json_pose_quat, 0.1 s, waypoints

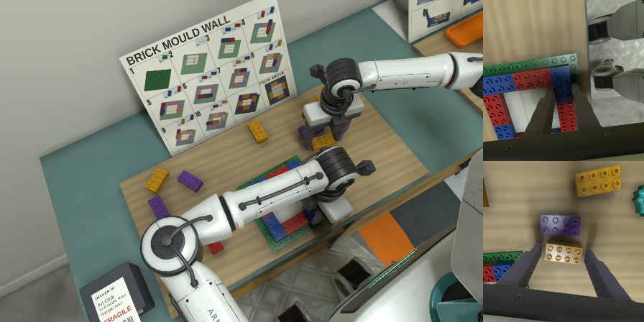R 466 -185 41, 0 0 -100, -30 -95 0, 78. L 324 -32 47, 0 3 -100, -100 8 0, 30. Base. Camera 206 196 834, 39 -19 -90, -56 -83 -6
{"right": {"position": [0.466, -0.185, 0.041], "rotation": [0.000, 0.988, -0.152, -0.002], "gripper": 0.078}, "left": {"position": [0.324, -0.032, 0.047], "rotation": [0.011, -0.679, 0.734, 0.010], "gripper": 0.030}, "base": [0.000, 0.000, 0.000]}

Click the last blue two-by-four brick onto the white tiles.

{"right": {"rotation": [0.000, 0.989, -0.148, -0.003], "gripper": 0.038}, "left": {"position": [0.324, -0.031, 0.047], "rotation": [0.013, -0.679, 0.734, 0.010], "gripper": 0.045}}
